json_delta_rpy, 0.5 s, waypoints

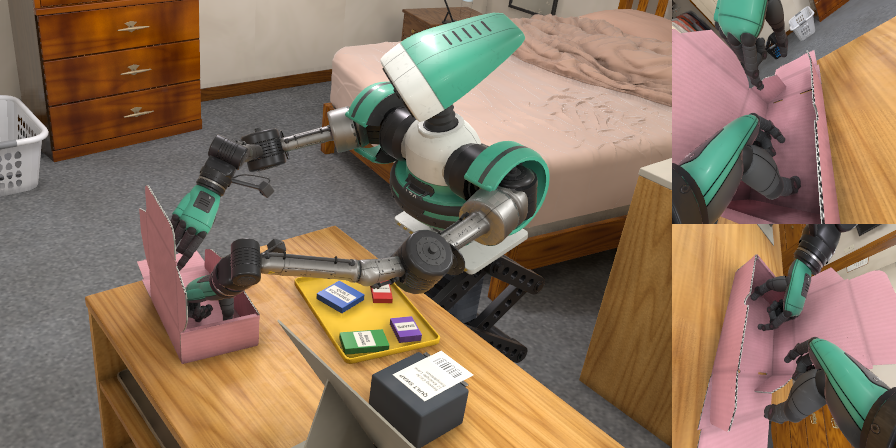R 676 -77 903, 34 -24 -91, 62 79 2, 50, tips 15 3 125, 15 91 126, 6 43 74, -10 40 66, -21 39 59. L 694 73 837, -3 -2 -100, -30 96 -1, 38, tips 14 -10 124, 15 -82 125, 6 -43 75, -10 -40 67, -22 -39 59. Base. Camera 1216 1119 1717, -53 -69 -49, -82 57 7

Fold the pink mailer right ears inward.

{"right": {"position": {"x": -19.0, "y": -13.7, "z": -0.6}, "rotation": {"roll": 6.9, "pitch": 5.4, "yaw": -19.8}, "grip": 0.51, "thumb": {"thumb_x": 0.0, "thumb_y": 0.1, "thumb_z": 0.0}, "index": {"index_x": 0.2, "index_y": 0.6, "index_z": -0.1}, "middle": {"middle_x": -0.1, "middle_y": -0.2, "middle_z": 0.4}, "ring": {"ring_x": 0.4, "ring_y": -0.8, "ring_z": -0.7}, "little": {"little_x": 0.5, "little_y": -0.7, "little_z": -0.6}}, "left": {"position": {"x": 0.2, "y": 1.7, "z": -19.3}, "rotation": {"roll": -0.4, "pitch": 0.6, "yaw": 0.0}, "grip": 0.36, "thumb": {"thumb_x": 1.9, "thumb_y": -4.5, "thumb_z": 1.2}, "index": {"index_x": -0.1, "index_y": -1.4, "index_z": 1.0}, "middle": {"middle_x": 0.0, "middle_y": -0.1, "middle_z": 0.0}, "ring": {"ring_x": 0.0, "ring_y": 0.0, "ring_z": -0.2}, "little": {"little_x": 0.1, "little_y": -0.1, "little_z": -0.3}}, "base": {"forward": 0.1, "left": -0.1, "turn_left": 0.0}}
